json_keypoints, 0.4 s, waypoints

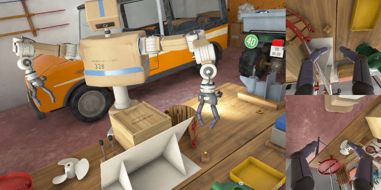R 374 -299 291, 6 21 -98, 1 98 21, 86, tips 0 -52 146, 0 51 146. L 445 565 206, 24 -4 -97, 67 73 13, 32, tips 0 25 146, 0 -24 147. Base. Camera 1221 530 730, -87 -26 -42, -23 96 -14
{"right": {"points": [367.7, -324.4, 408.0, 374.1, -351.0, 279.7, 374.9, -247.6, 301.9], "thumb": [0.0, -51.8, 146.1], "index": [0.0, 50.5, 146.4]}, "left": {"points": [416.3, 569.8, 322.2, 462.0, 584.0, 209.2, 427.0, 546.0, 202.3], "thumb": [0.0, 24.6, 146.3], "index": [0.0, -24.0, 146.7]}, "base": [0.0, 0.0, 0.000]}

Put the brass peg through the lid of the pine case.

{"right": {"points": [367.6, -324.3, 408.0, 374.0, -351.1, 279.7, 374.7, -247.4, 302.0], "thumb": [0.0, -52.3, 145.6], "index": [0.0, 50.9, 146.3]}, "left": {"points": [408.3, 568.4, 258.7, 441.8, 589.8, 142.5, 427.2, 540.1, 140.7], "thumb": [0.0, 24.7, 146.3], "index": [0.0, -24.1, 146.7]}, "base": [0.2, 0.1, 0.000]}
